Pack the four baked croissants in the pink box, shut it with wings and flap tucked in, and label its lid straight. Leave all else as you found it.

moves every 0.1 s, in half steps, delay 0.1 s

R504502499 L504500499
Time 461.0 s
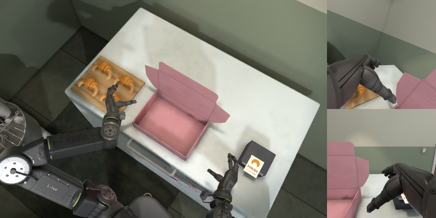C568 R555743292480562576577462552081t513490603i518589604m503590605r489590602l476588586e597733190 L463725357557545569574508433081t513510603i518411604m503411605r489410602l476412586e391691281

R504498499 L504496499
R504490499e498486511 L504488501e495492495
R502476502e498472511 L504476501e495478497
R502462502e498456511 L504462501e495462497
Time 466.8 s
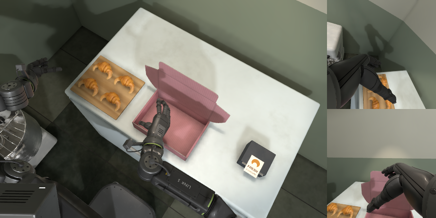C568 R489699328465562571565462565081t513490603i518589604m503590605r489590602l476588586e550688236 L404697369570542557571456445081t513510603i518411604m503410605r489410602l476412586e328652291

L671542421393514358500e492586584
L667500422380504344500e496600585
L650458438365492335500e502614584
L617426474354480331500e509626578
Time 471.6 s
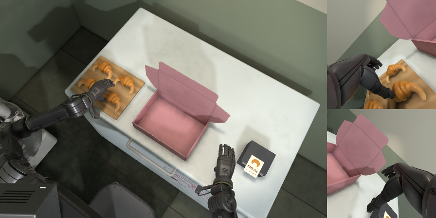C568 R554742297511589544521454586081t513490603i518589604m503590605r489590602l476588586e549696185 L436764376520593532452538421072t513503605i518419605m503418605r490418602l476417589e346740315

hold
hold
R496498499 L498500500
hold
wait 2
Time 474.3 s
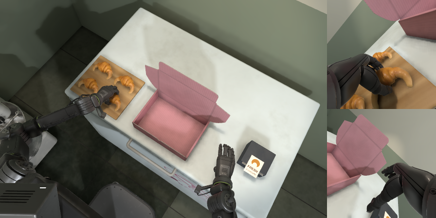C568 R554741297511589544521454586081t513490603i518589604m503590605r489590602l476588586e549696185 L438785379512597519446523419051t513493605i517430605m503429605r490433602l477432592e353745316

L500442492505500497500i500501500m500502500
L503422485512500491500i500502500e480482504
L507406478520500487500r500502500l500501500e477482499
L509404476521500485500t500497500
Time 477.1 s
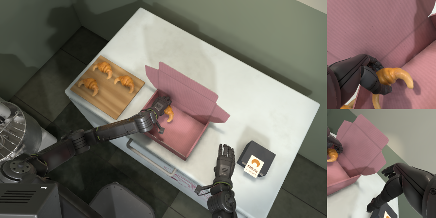C568 R554741297511589544521454586081t513490603i518589604m503590605r489590602l476588586e549696185 L503779364517595527448532421047t513492605i518432605m504432605r490437602l477436592e410754314

L498540498t500501500i499497500m500498500r500497500l500496500e500502498
L496522499t500505500i499493500m500493500r500490500l500491500
Lt500507500i500491500m500491500r500486500l500486498
Lt500507500i500493500m500493500r500488500
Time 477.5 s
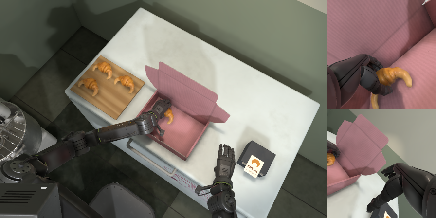C568 R554742297511589544521454586081t513490603i518589604m503590605r489590602l476588586e549696184 L503788363517595527448531421055t513495605i517427605m503427606r490430603l477429592e410755313

L498498500
hold
hold
hold
hold
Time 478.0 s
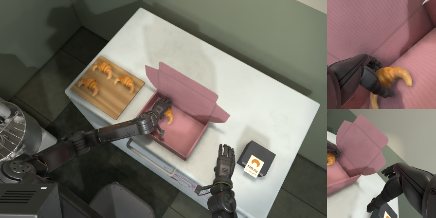C568 R554742297511589544521454586081t513490603i518589604m503590605r489590602l476588586e549696184 L503788364517595527448531421066t513500605i517422605m503422606r490421603l477421590e410755313

hold
L496498501
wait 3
L495458497502500498500
L492420493505500495500
L490388494509500494500
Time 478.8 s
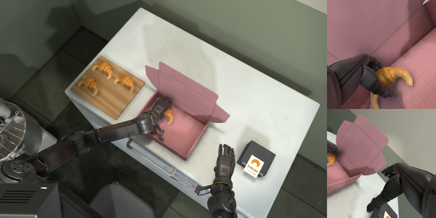C568 R554742297511589544521454586081t513490603i518589604m503590605r489590602l476588586e549696185 L503787364517595527448531421066t513501605i517422605m503422606r489421603l477421590e409755313

L483386496511500494500t500503500i500496500m500496500r500497500l500497499
L459400509509500494500
L429424524507500496500e441490531
L403452542
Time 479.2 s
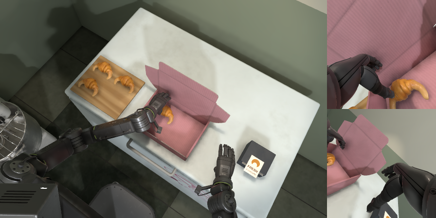C568 R554742297511589544521454586081t513490603i518589604m503590605r489590602l476588586e549696184 L500768363520593532449538423071t513503605i517418605m503419606r489419603l477418589e407754316

L386474552
L381486557502500498500
L382492559
L385494564
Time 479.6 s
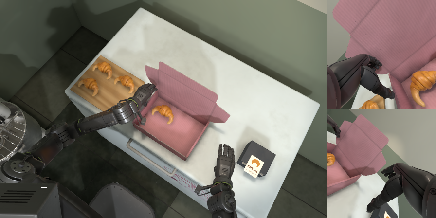C568 R554742297511589544521454586081t513490603i518589604m503590605r489590602l476588586e549696185 L483762371521592533449540423073t512504605i517418605m503418606r489418603l477418589e391753321

L386498570e401466518
L390500576
L392502579
L395506582498500502500
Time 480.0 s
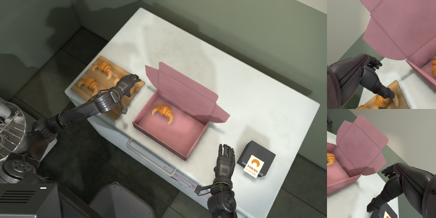C568 R554741297511589544521454586081t513490603i518589604m503590605r489590602l476588586e549696184 L464761383522591534450541424073t513504605i517418605m503418606r489418603l477418589e373748323

L398506584
L400504586
L400506586498500500500
L400506586
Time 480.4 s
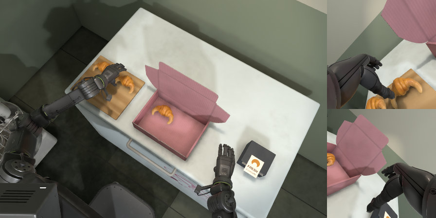C568 R554741297511589544521454586081t513490603i518589604m503590605r489590602l476588586e549696185 L446762398521592533449539424073t513504605i517418605m503418606r489418603l477418589e362741325

L400506586498498500500
L400506586
L405504580498498502500
L432502556
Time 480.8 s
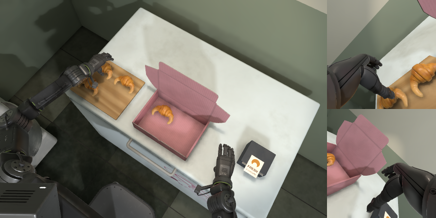C568 R554741297511589544521454586081t513490603i518589604m503590605r489590602l476588586e549696185 L430764413521592532449538423073t513504605i517418605m503418606r489418603l477418589e355733328

L463498529
hold
hold
hold
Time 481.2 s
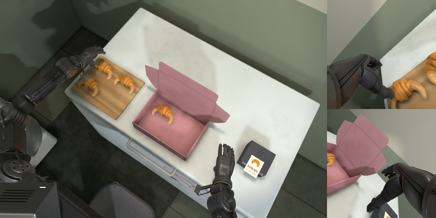C568 R554741297511589544521454586081t513490603i518589604m503590605r489590602l476588586e549696185 L421764420520593531449537422073t513504605i517418605m503418606r489418603l477418589e354729330

hold
hold
L501500496
L503502495
hold
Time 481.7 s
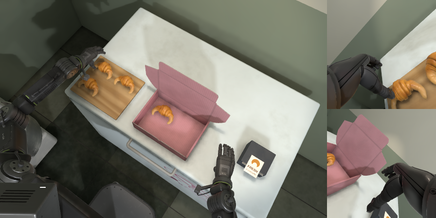C568 R554741297511589544521454586081t513490603i518589604m503590605r489590602l476588586e549696185 L421764420520593531449537422073t513504605i517418605m503418606r489418603l477418589e354729330

hold
hold
L505524505495498503500
L509552512487496507500
L512572518484496510500
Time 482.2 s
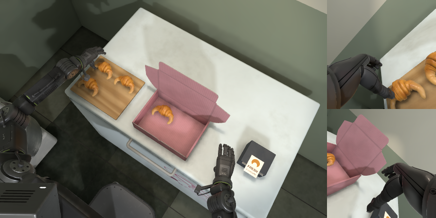C568 R554741297511589544521454586081t513490603i518589604m503590605r489590602l476588586e549696185 L421765420519593531449537422073t513504605i517418605m503418606r489418603l477418589e355730330

L512574518484496510500
L508566510486496509500
L503558503490498508500t500498500i500503500m500502500r500501500
L500546500i500502500m500500499r500502500l500502501
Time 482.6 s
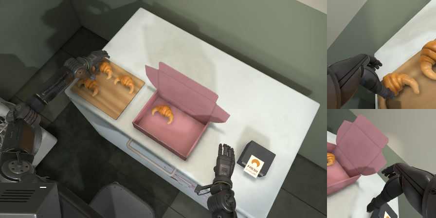C568 R554742297511589544521454587081t513490603i518589604m503590605r489590602l476588586e549696185 L424778423514597522449526418073t513504605i517418605m503418606r489418603l477418589e364733332

L498538498t500498500m500500499
L500522498t500500499
Lt500498500i500502500m500502500
Lt500499500i500501500
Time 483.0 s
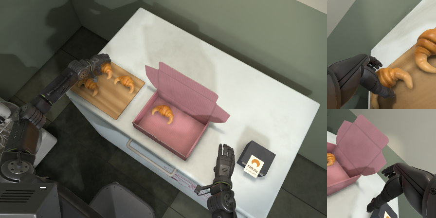C568 R554741297511589544521454586081t513490603i518589604m503590605r489590602l476588586e549696184 L424785423511597520449523417069t513501605i517420605m503419605r490420603l477420590e368735333

Lt500497500i500502500r500506500l500504502
Lt500498500i500502500m500503501r500501500l500501501
Lt500496500i500505500m500506500r500505500l500504501
Lt500495500i500505500m500505500l500504501
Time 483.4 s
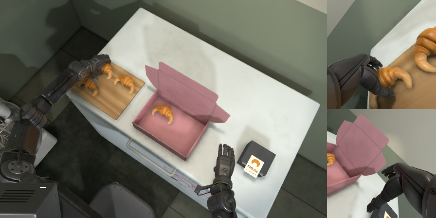C568 R554741297511589544521454586081t513490603i518589604m503590605r489590602l476588586e549696184 L424786423511597520449523417065t513499605i517422605m503421605r490423603l477422591e368735333

Li500505500m500505500l500505501
Lt500496500i500505500m500505500r500504500l499502500
Lt500495500m500505500r500504500l499500499
Lt500498500i500501500m500501500r500506500l499500499
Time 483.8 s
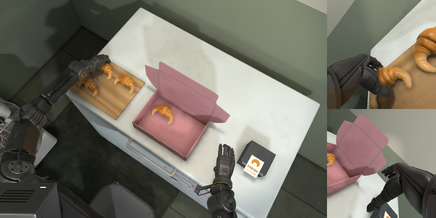C568 R554741297511589544521454586081t513490603i518589604m503590605r489590602l476588586e549696184 L424786423511597520449523417055t513495605i517428605m503427605r490427603l478431593e368735333

L498496498t500497500i500501500r500505500l499501498
L498484498t500497500i500502500m500501500r500504500
L499466496
L502442489505500497500t500497500
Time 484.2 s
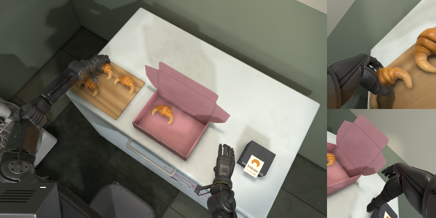C568 R554741297511589544521454586081t513490603i518589604m503590605r489590602l476588586e549696184 L424785423511597520449523417052t513494605i517429605m503428605r490433603l477434592e368734333

L504422481512500491500t500496500r500502499e453482492
L504406472520500487500i500502500m500501500l500501500
L505402468521500485500
L505428474516500488500m500501500
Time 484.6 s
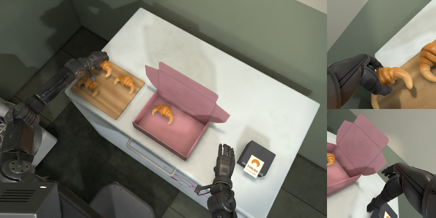C568 R554742297511589544521454586081t513490603i518589604m503590605r489590602l476588586e549696184 L424776422514596524450528418050t513493605i517430605m503429605r490434602l477433591e361732331

Li500502500r500502500l500501500
Lm500501500
hold
Lt499496500m500501500
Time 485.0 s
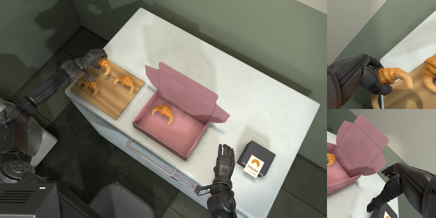C568 R554741297511589544521454586081t513490603i518589604m503590605r489590602l476588586e549696185 L425764418519593532452538421049t513492605i517431605m503430605r489435602l477434591e356731330

hold
Li500502500m500501500
L497496497l500501500
Lm500502500r500502500
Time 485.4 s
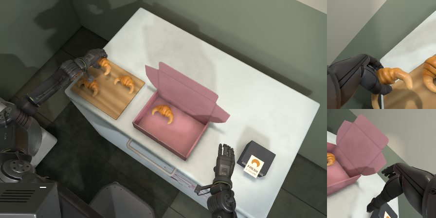C568 R554741297511589544521454586081t513490603i518589604m503590605r489590602l476588586e549696185 L425764418520593532452538421048t513491605i517432605m503431605r489435602l477434591e356731329

hold
L498498498m500501500
Lt500498500l500501500
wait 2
L534496470
L571492439502502500500
L598490417
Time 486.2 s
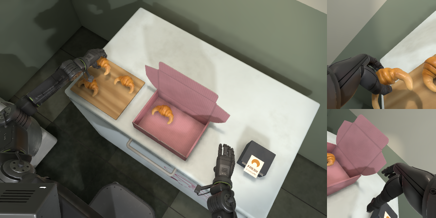C568 R554741297511589544521454586081t513490603i518589604m503590605r489590602l476588586e549696185 L426764418520593532452538421047t513491605i517432605m503432605r489436602l477436591e356731329

L605490411504502499500
L605490411
L603492412502504498500
L604490414502504498500
